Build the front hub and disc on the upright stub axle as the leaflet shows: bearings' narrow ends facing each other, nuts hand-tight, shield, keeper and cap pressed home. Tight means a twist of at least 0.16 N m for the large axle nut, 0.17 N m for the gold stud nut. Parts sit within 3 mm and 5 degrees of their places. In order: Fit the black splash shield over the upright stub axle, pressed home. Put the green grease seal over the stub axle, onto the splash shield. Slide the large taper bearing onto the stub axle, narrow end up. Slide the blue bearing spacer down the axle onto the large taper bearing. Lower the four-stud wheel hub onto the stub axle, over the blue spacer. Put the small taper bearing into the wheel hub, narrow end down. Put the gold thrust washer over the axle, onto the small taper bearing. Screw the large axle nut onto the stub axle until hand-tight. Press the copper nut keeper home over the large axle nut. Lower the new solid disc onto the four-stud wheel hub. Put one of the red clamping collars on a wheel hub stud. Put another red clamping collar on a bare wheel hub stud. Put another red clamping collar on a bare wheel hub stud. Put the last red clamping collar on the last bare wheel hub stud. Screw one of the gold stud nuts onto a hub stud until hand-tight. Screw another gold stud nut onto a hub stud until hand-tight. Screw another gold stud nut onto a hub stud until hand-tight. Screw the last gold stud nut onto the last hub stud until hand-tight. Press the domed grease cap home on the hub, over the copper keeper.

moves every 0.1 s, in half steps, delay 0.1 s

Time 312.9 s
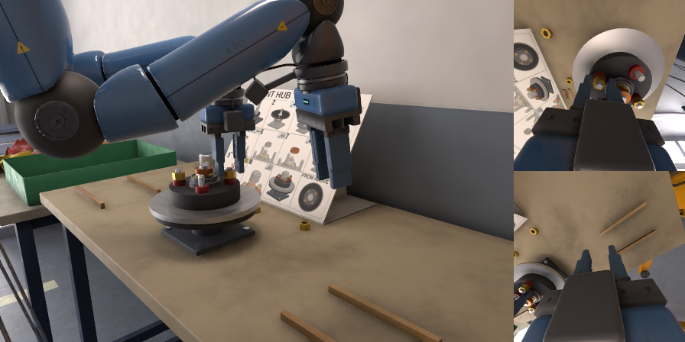C515 R532543383515599504529500404034e452514358 L491554437500600500413500450030e411501434

L498498499500392500500
L497500501500390500500
L499500502500390500500
L500500500500390500500
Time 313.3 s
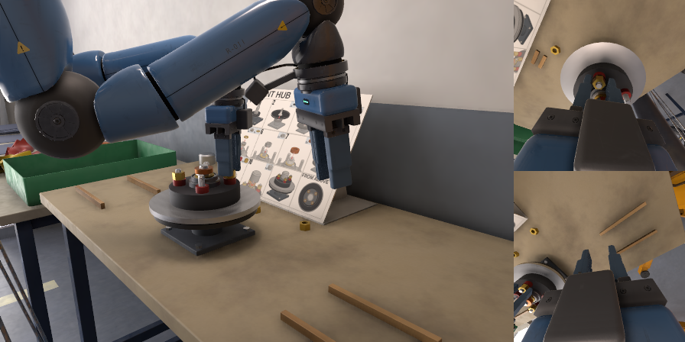C515 R532543383515599504529500404034e452514358 L491554437500600500489500401030e411501434

L500500500500390500500
L500500500500392500500
L500498500500390500500
L498498499500390500500
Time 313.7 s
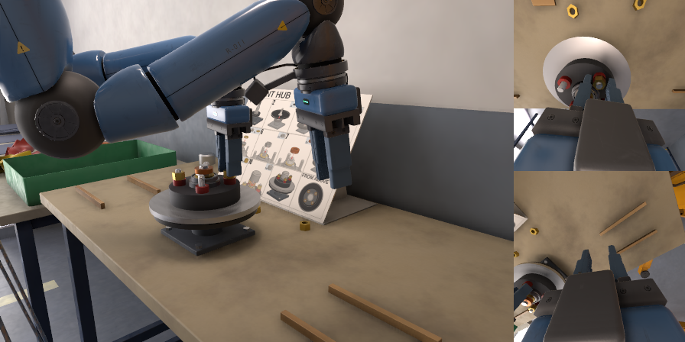C515 R532543383515599504529500404034e452514358 L491554437500600500558501419030e411501434

L498500499500398500500
L500500500500438500500
L500500500500478500500
hold
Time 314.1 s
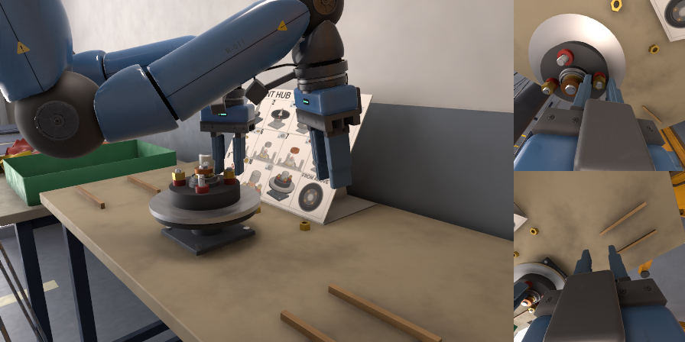C515 R532543383515599504529500404034e452514358 L491554437499600500597501474030e411501434

L498500499500502500470
hold
hold
hold
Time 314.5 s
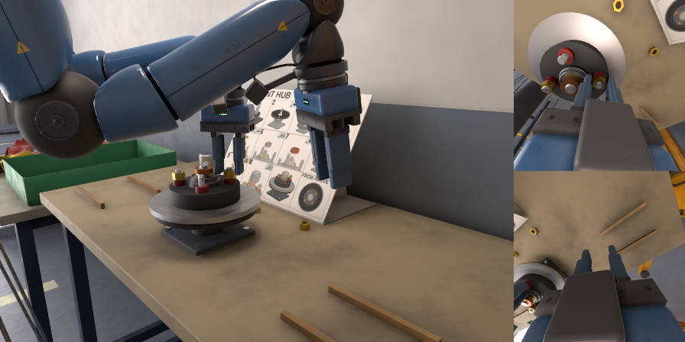C515 R532543383515599504529500404034e452514358 L491554437499600500597501476023e411501434

hold
hold
L500500500498542499500
L500500500498586499500
L500500500500602500500
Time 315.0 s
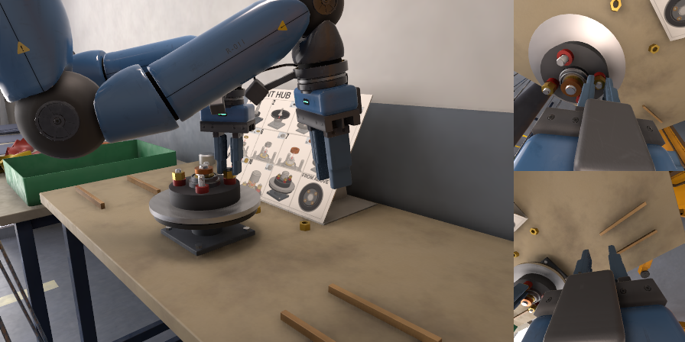C515 R532543383515599504529500404034e452514358 L491554437499600500589500454020e411501435

L500500500500602500500
L500498500500604500500
L500498500500604500500
L500498500500602500500
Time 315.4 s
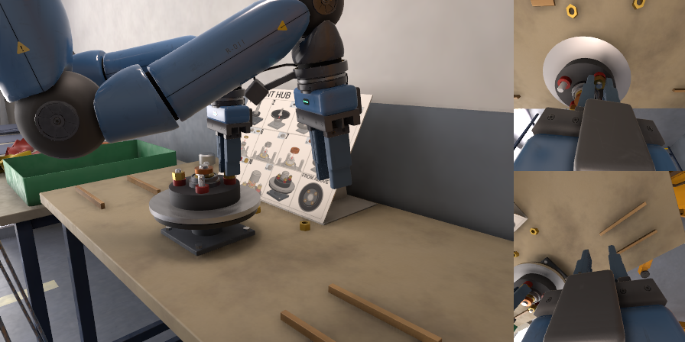C515 R532543383515599504529500404034e452514358 L491554437500600500530500405020e411501434

L500498500500602500500
L500498500500604500500
L500498500500604500500
L500498500500602500500
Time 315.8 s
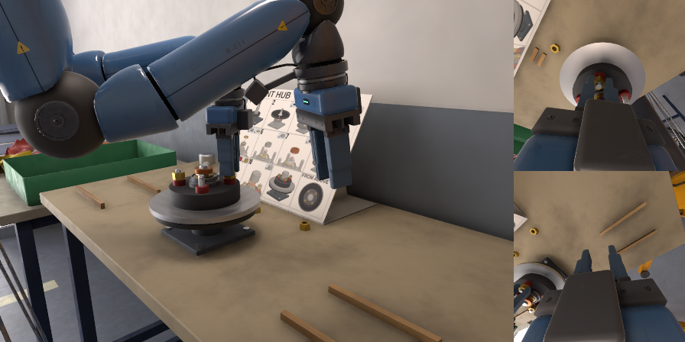C515 R532543383515599504529500404034e452514358 L491554437500600501454500411020e411501434

L500498500500602500500
L500498500500602500500
L500498500499600502500
L500498500499584502500
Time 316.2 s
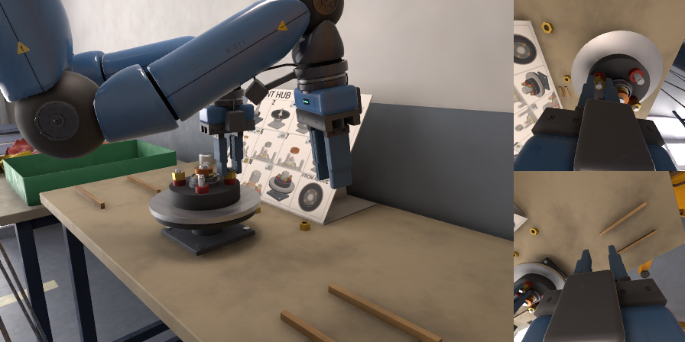C515 R532543383515599504529500404034e452514358 L491554437500600501408501460020e411501434

L500498500500564500500
L500498500500556500500
L500498500500552500500
L500498500500534500500
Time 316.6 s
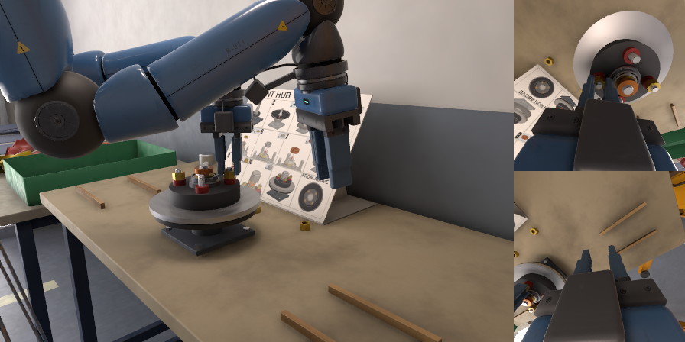C515 R532543383515599504529500404034e452514358 L491554437500600500402500517020e411501434

L501498503
hold
hold
hold
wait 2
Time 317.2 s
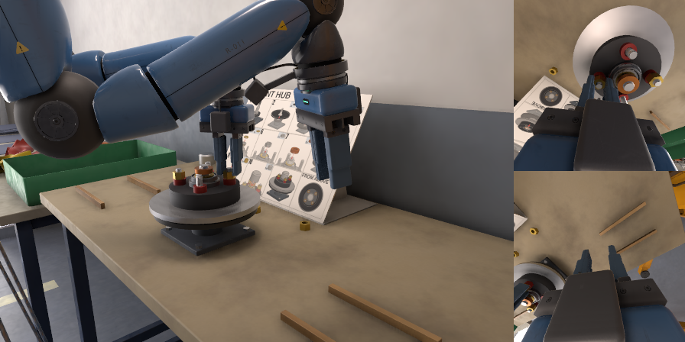C515 R532543382515599504529500404034e452514358 L491554437500600500404500527020e411501434

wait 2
L500498504501504498500
L501498503501508498500
L500498500500510500500
L500498500500510500500
hold
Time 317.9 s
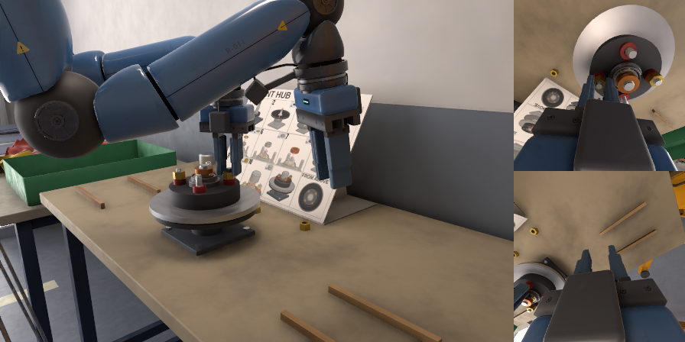C515 R532543383515599504529500404034e452514359 L491554436500600500405500531020e411501434

hold
hold
L501498503501502498510
hold
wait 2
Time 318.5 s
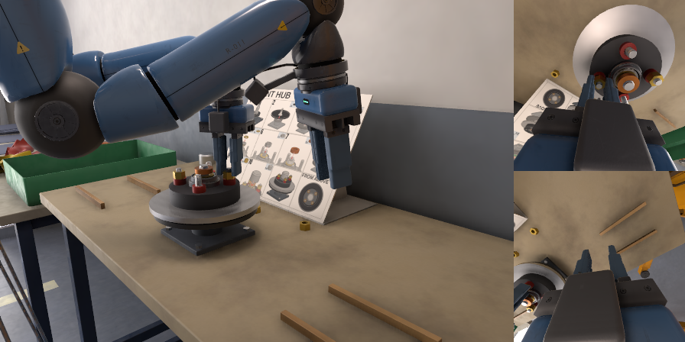C515 R532543383515599504529500404034e452514359 L491554436500600500405500532020e411501434

hold
hold
L498500499
hold
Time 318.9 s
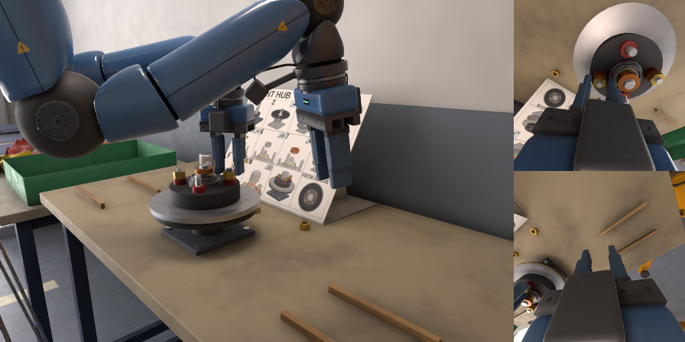C515 R532543383515599504529500404034e452514359 L491554437501600500406501533030e411502434

hold
hold
L500478500
L500458500500494500500
L500468500499460502500
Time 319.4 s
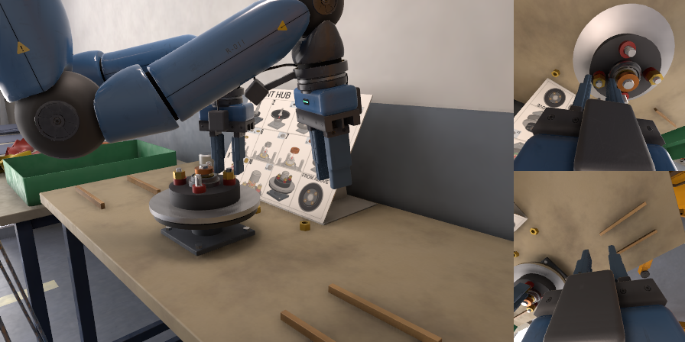C515 R532543383515599504529500404034e452514358 L491551436501600500405501532030e411501434

L498490499499426502500
L498500499500410500500
R500502504500500500505 L500502500500408500500
R498516530499498502500 L500500500500408500500
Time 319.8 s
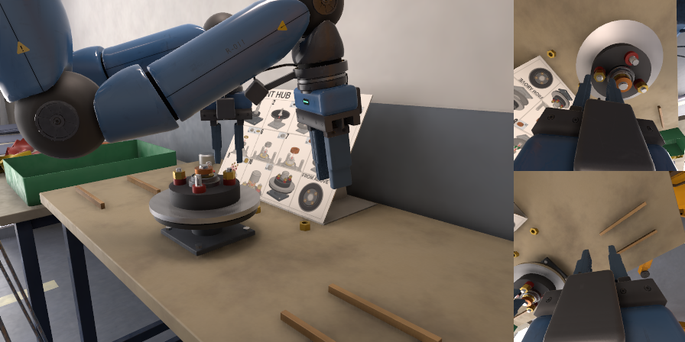C515 R532543383515599504529500404034e453514359 L491548436500600500403500478030e411501434

R495532557498494504500 L496498505500412500500
R493546576498492505500 L480492522500434500500
R492552586499492506500 L460488541498456499500
R492552593499492506500 L449486552498464499500
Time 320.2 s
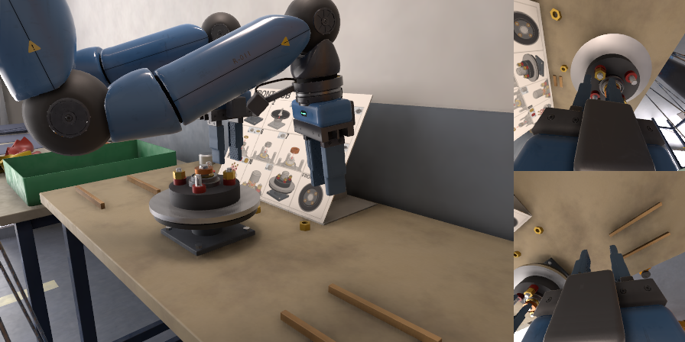C515 R531551396511599503533499406039e455513363 L488547439500600500430500428030e407504436

R492552593499492506500 L444488556498464499500
R494552592498492505500 L444490556499464497500
R494554592498492505500 L445494554499464497500
R493554591499492506500 L444496556498464499500
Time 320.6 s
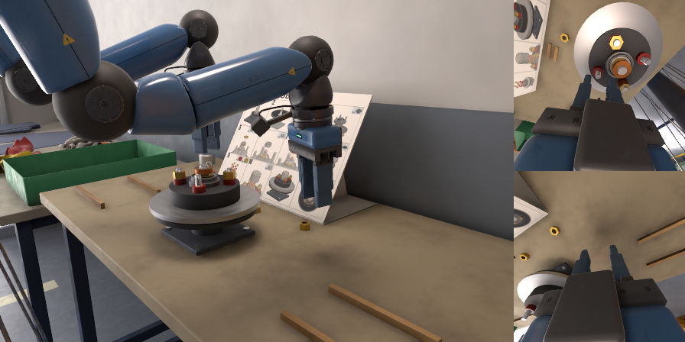C515 R530562414507600502538499407039e459511370 L477545450502600499450500414030e400508439

R493552589499492506500 L446498557498464499500
R496548583499492506500 L446500557499464497500
R495542575500494504500 L444500556501466498500
R495532557499496502500 L444498558501466498500
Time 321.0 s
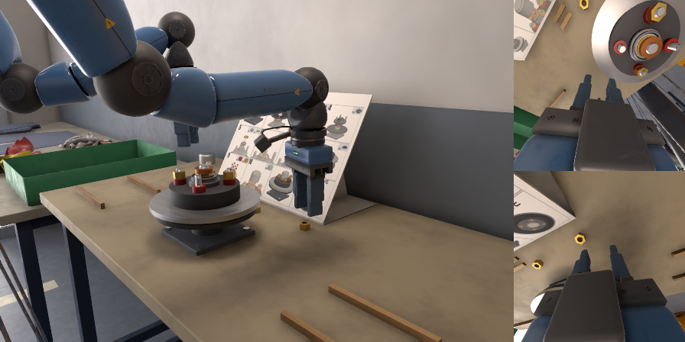C515 R528575435501600500544500410039e469502385 L464544465505600499479500402030e387512442

R496520540499498502500 L444498556501464498500
R497508521 L444498556501464498500
R500502504 L444498556501464498500
L444498556501464498500
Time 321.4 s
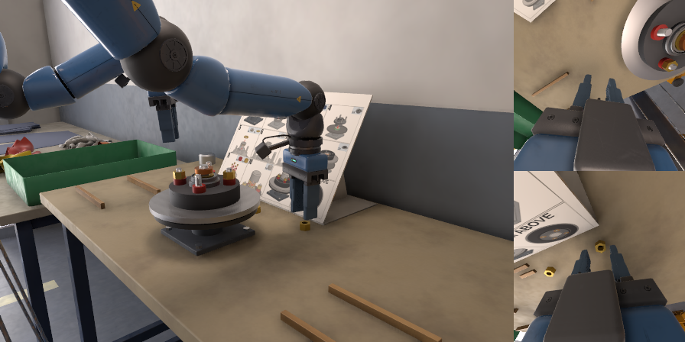C515 R527579443500600499545499411039e472498390 L453544476507600500502500400030e381514443

L444498556501464498500
L446498557501464498500
L444500558501464498500
L444498558503464499500
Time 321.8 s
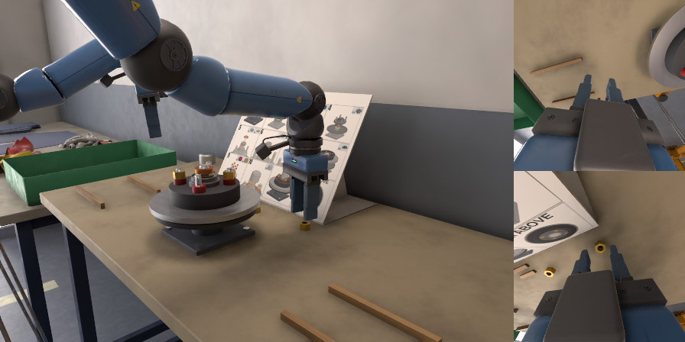C515 R528579442500600500545500411039e472499390 L440544489508600502530500405030e375515444

L444498558503464499500
R500498500 L446498557503464497500
L445498559503462497500
L444498558503464499500
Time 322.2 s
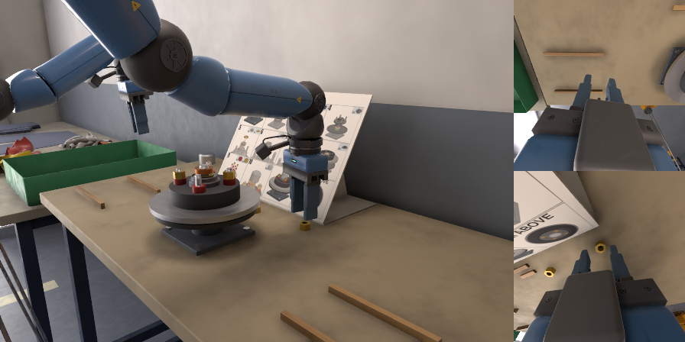C515 R528579442500600500545500411039e472499390 L427543503510599507558500419030e370516445

L444498558503464499500
L444498558503464499500
L444498558503464499500
L444498558503464499500
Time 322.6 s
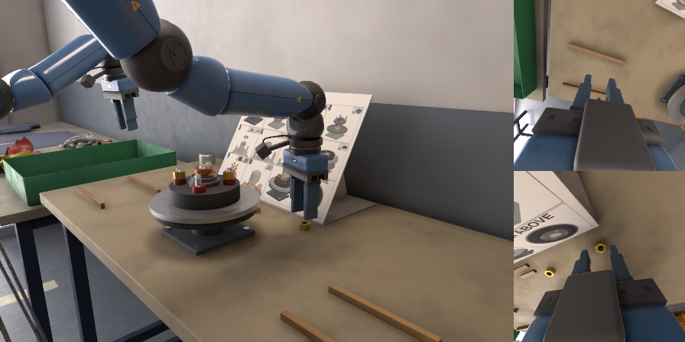C515 R528579442500600500545500411039e472499390 L416543515509599510576500435030e369516447

L444498556503466499500
L451498551503472499500
L460498541502480501500
L477498523
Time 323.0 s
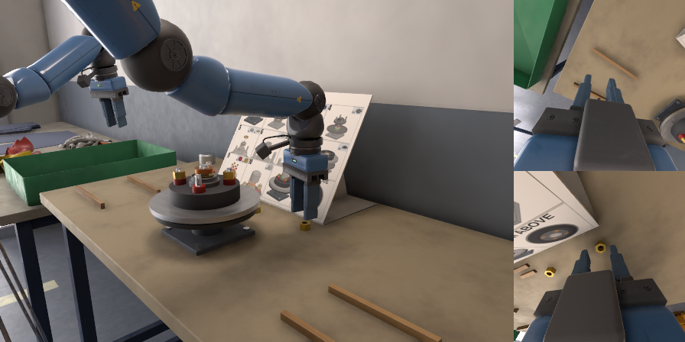C515 R528579442500600500545500411039e472499390 L403543528507599513591499458030e368515453

L492498508502498501500
hold
hold
hold
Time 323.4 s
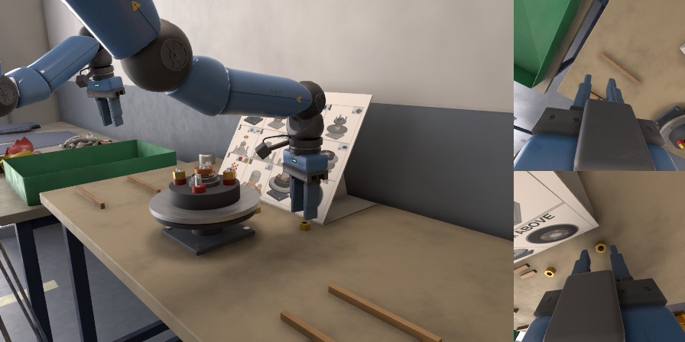C515 R528579442500600500545500411039e472499390 L401543530506599514592500460030e368514453

hold
R501518498
R503536497
R503534497
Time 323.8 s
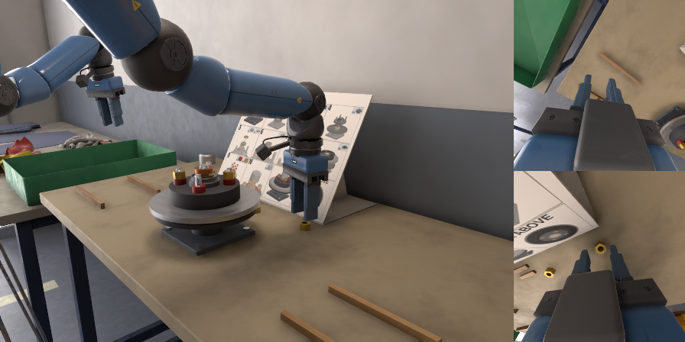C515 R528582442500600500545500411039e473497391 L401543530506599514592500460030e368514453

R503524499
R501514498
hold
hold
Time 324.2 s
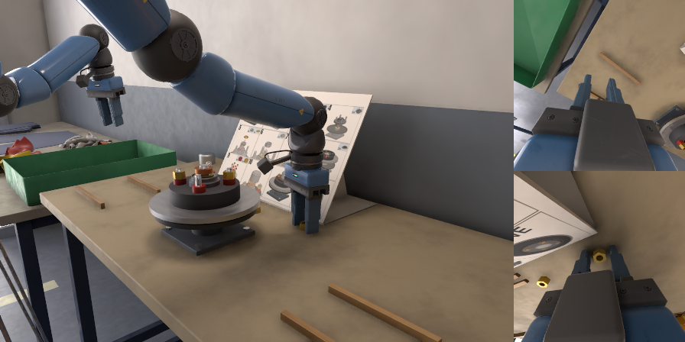C515 R528586442500600500545500411039e475495392 L401543530506599514592500460030e368514453

R500498500502500501461
hold
hold
hold
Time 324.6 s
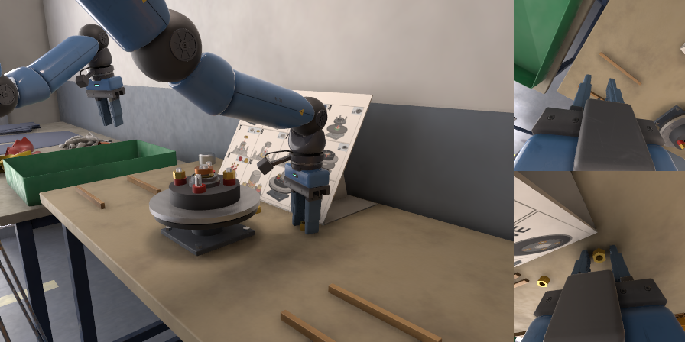C515 R528586442500600501545501411039e475495392 L401543530506599514592500460030e368514453

hold
hold
hold
hold
R498476499500498500500
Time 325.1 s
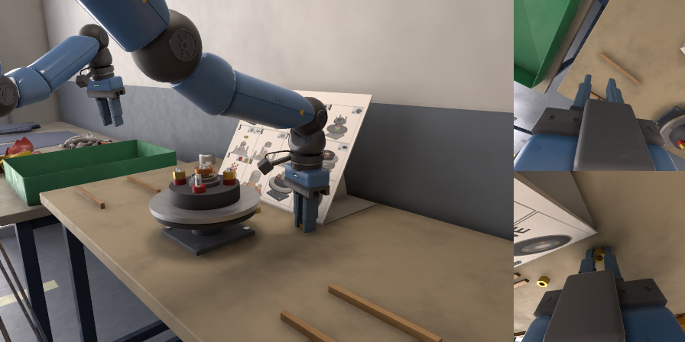C515 R528586442500600501545501411020e475495392 L401543530506599514592500460030e368514453

R493452501500496500500
R477434503500486500500
R459422504500476500500
R447416507500472500500
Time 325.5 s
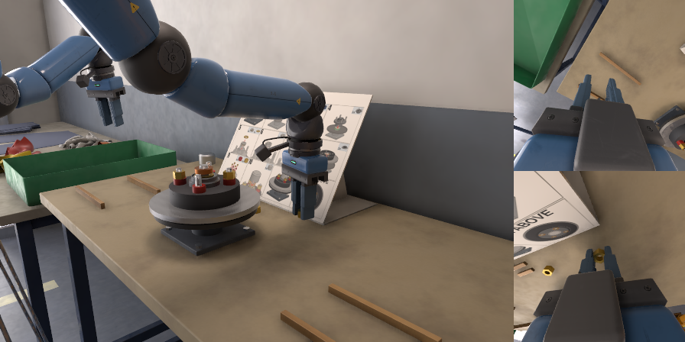C515 R525575442500600501552501415020e467502387 L401543530506599514592500460030e368514453

R441418509498470499500
R439420510497470501500
R437424509499470502500
R430430510499470502500
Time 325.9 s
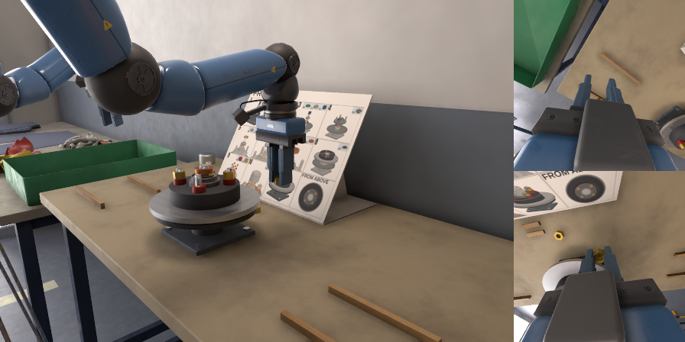C515 R514559444501600500567500426020e460506384 L401543530506599514592500460030e368514453

R423442512499470502500
R413466514499470502500
R406488515500470500500
R411502513500474500500
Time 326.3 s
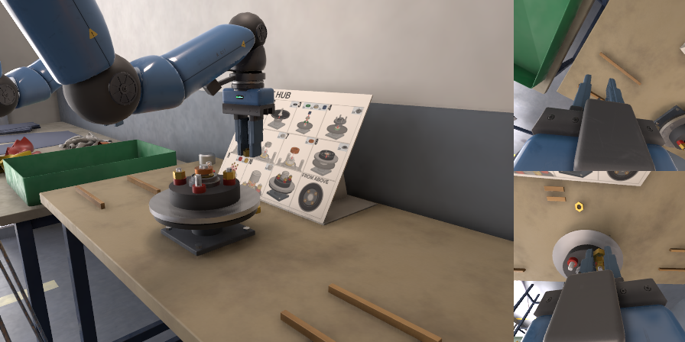C515 R497547446500600500582500443020e453509383 L401543530506599514592500460030e368514453

R425508511499478502500
R444508508499486502500
R463506505502488501500
R483502503502458501500
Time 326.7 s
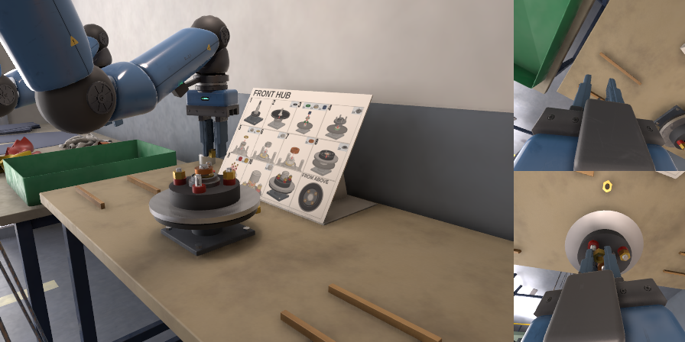C515 R481548449500600500590500457020e446511381 L400543530506599514592500460030e368514453

R496500500500422500500
R500500500500406500500
R500500500500404500500
R500500500500404500500
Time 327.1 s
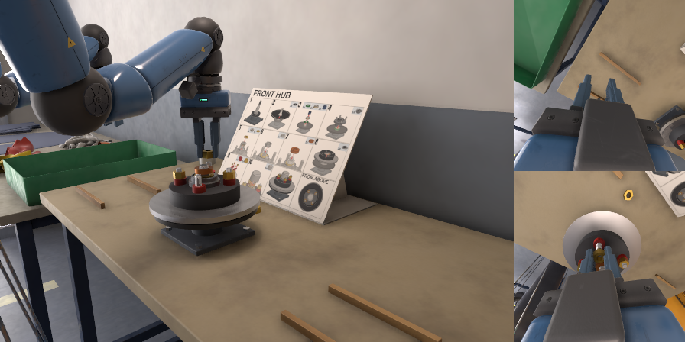C515 R479549449500600500600500505020e445512380 L401543530506599514592500460030e368514453

R500500500500404500500
R501500498501404498500
R501498498501404498500
R498498499500404500500
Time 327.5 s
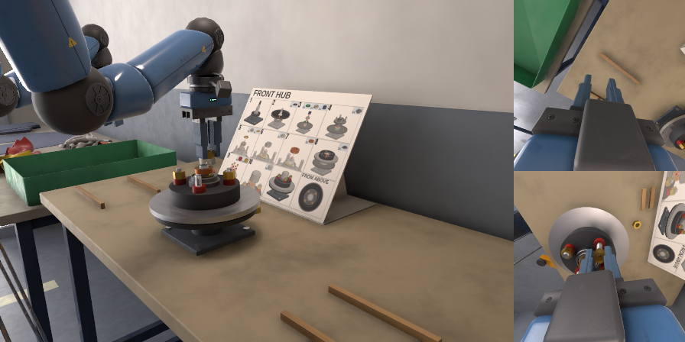C515 R479549449500600500570500571020e445512380 L401543530506599514592500460030e368514453

R498500499500402500500
R500500500502402501500
R500498500502404501500
R500498500501404498500
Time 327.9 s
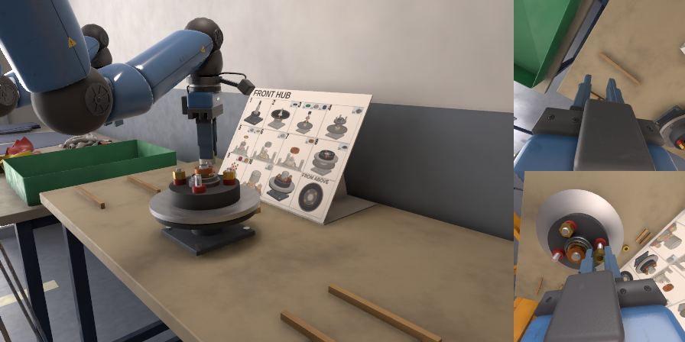C515 R479549449500600500503500600020e445512380 L401543530506599514592500460030e368514453

R500500500501410498500
R500500500500444500500
hold
hold
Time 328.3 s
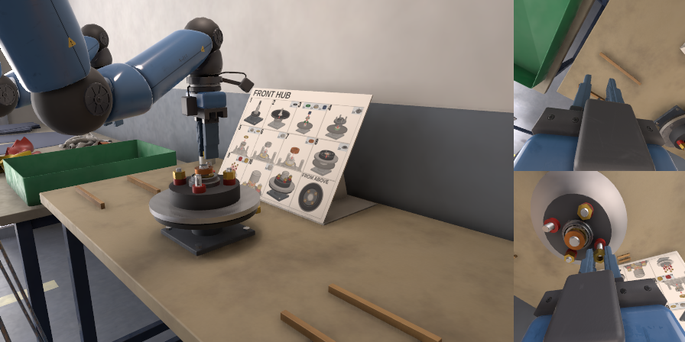C515 R479549449500600500446501584020e445512380 L401543530506599514592500460030e368514453

R500500500500500500500
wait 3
R498504499
R498508499
R498510499
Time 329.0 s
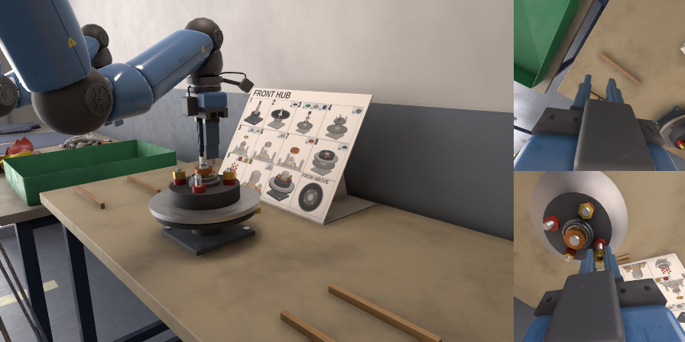C515 R479549449500600499445501583020e445512380 L401543530506599514592500460030e368514453

R500508500
R500508500
R500506500
R500508500
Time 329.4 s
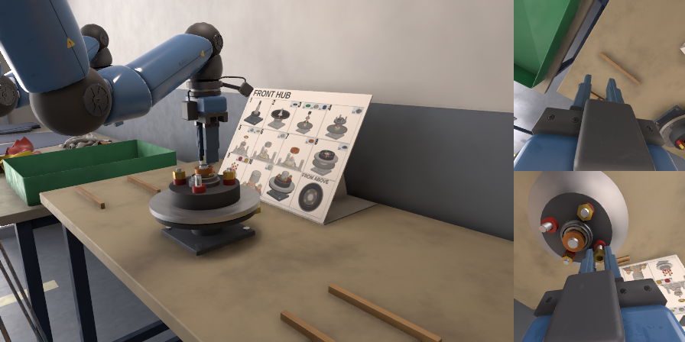C515 R479551449500600499445501583020e445512380 L401543530506599514592500460030e368514453

R500510500
R498510499
R500510500
R500508500
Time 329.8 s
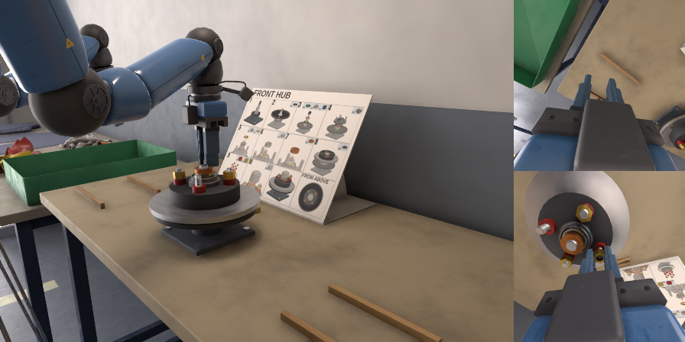C515 R478554449500600499445501583020e444512379 L401543530506599514592500460030e368514453

R501508498
hold
hold
hold
